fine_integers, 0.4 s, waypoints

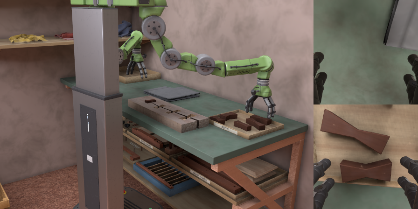R 499 -574 885, 0 0 -100, 5 100 0, 109, tips 18 -63 147, 18 62 147, -18 62 147, -18 -63 147. L 460 336 949, 0 0 -100, 0 -100 0, 126, tips 18 74 147, 18 -74 147, -18 -74 147, -18 74 147. Base. Camera -1056 -1336 1425, 69 67 -29, 70 -71 1
49931,-57383,88481,830,31377,-5,10902,1822,-6255,14687,1842,6246,14711,-1842,6247,14714,-1842,-6267,14713,45967,33571,94866,-31402,1,19,12610,1843,7401,14657,1842,-7409,14653,-1842,-7409,14653,-1842,7409,14653,0,0,0

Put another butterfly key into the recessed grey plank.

50106,-57354,88754,-222,31402,19,8901,1822,-5113,14688,1842,5170,14711,-1842,5221,14714,-1842,-5240,14713,45965,33541,94872,-31410,1,5,12610,1843,7401,14657,1842,-7410,14653,-1842,-7410,14653,-1842,7409,14653,-11,-4,0
